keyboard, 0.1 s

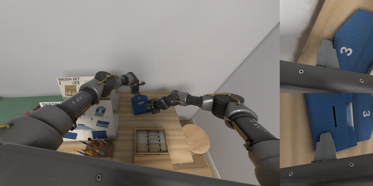R 68 686 416, -42 85 32, -28 -46 84, 0. L -21 706 586, 14 94 30, 31 25 -92, 0. Base. Camera 1503, 0 76 65, 100 0 0

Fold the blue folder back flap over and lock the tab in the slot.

L> r5 s1
